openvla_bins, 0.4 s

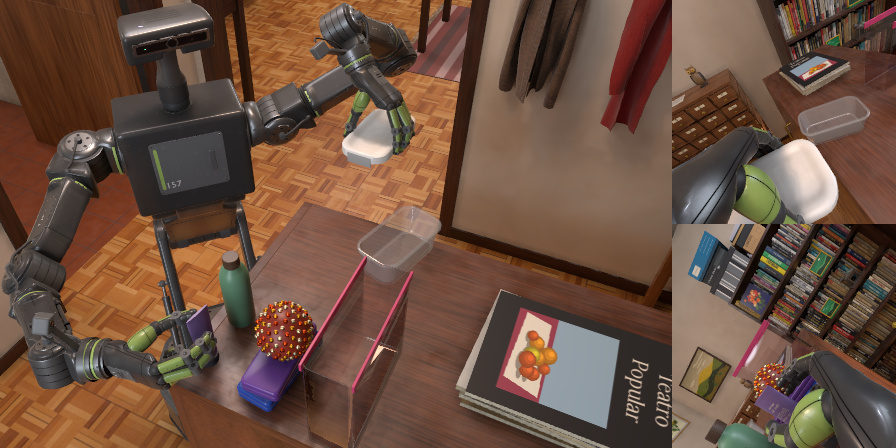R -206 155 864, 80 -51 31, 58 55 -60, 41, tips 15 19 124, 24 75 125, 6 75 126, -10 40 66, -21 39 59. L 73 -162 1130, -9 87 49, -85 -32 41, 94, tips 15 10 124, 21 -99 125, 4 -99 125, -12 -99 121, -28 -106 101. Camera 1955, -1 -73 -68

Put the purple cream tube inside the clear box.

128 128 128 128 128 128 74 128 134 128 128 121 128 128 122 128 128 128 128 128 128 128 128 128 128 128 128 128 210 128 128 128 128 128 128 128 128 128 128 128 128 128 128 128
